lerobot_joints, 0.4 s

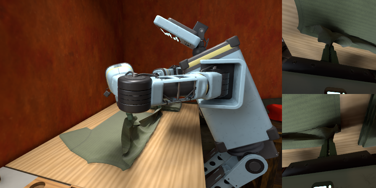R joints 112 54 -94 126 96 -89 71, 357 -221 85, -24 1 -97, 0 -100 -1, 4. L joints 115 51 -84 115 103 -101 65, 410 233 152, -24 1 -97, -1 -100 0, 4. Torso joints 405. Base. Camera 145 919 427, 29 -93 -21, -95 -30 1
{"right_j1.pos": 112.1, "right_j2.pos": 54.0, "right_j3.pos": -94.0, "right_j4.pos": 125.5, "right_j5.pos": 96.2, "right_j6.pos": -89.3, "right_j7.pos": 71.3, "right_grip.pos": 4, "left_j1.pos": 114.6, "left_j2.pos": 51.2, "left_j3.pos": -84.1, "left_j4.pos": 114.5, "left_j5.pos": 103.1, "left_j6.pos": -100.8, "left_j7.pos": 64.7, "left_grip.pos": 3, "t1.pos": 404.6, "forward.pos": 0.0, "left.pos": 0.0, "turn_left.pos": 0.0}

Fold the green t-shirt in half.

{"right_j1.pos": 109.8, "right_j2.pos": 50.9, "right_j3.pos": -94.7, "right_j4.pos": 116.8, "right_j5.pos": 101.0, "right_j6.pos": -91.4, "right_j7.pos": 65.7, "right_grip.pos": 3, "left_j1.pos": 110.4, "left_j2.pos": 45.5, "left_j3.pos": -86.2, "left_j4.pos": 101.2, "left_j5.pos": 103.5, "left_j6.pos": -102.3, "left_j7.pos": 57.1, "left_grip.pos": 2, "t1.pos": 404.6, "forward.pos": 0.0, "left.pos": 0.0, "turn_left.pos": 0.0}
